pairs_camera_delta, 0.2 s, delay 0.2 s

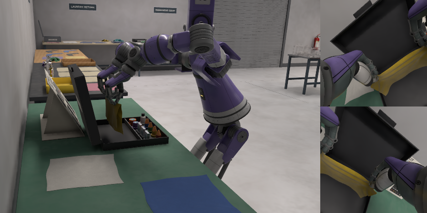R -262 -67 1539, -3 96 27, -94 7 -34, 0, tips 17 40 123, 23 50 123, 8 47 126, -10 43 56. L -201 -20 1381, -2 96 27, 94 -7 34, 0, tips 17 -37 123, 23 -52 124, 8 -46 125, -10 -43 56. Base. Camera 556, 3 -96 -27

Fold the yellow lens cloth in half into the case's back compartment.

R: position x=-36 y=+10 z=-1 rotation rx=-0.5 ry=+0.4 rz=+0.1 grip=+1 thumb thumb_x=-1 thumb_y=+9 thumb_z=-3 index index_x=+0 index_y=-2 index_z=-1 middle middle_x=-2 middle_y=-7 middle_z=-4 ring ring_x=+0 ring_y=+0 ring_z=+0 | L: position x=-37 y=+10 z=-1 rotation rx=+0.0 ry=+0.0 rz=+0.3 thumb thumb_x=+0 thumb_y=-10 thumb_z=-4 index index_x=+0 index_y=+2 index_z=+0 middle middle_x=-2 middle_y=+6 middle_z=-4 ring ring_x=+0 ring_y=+0 ring_z=+1 | base forward=+0 left=+0 turn_left=+0.0
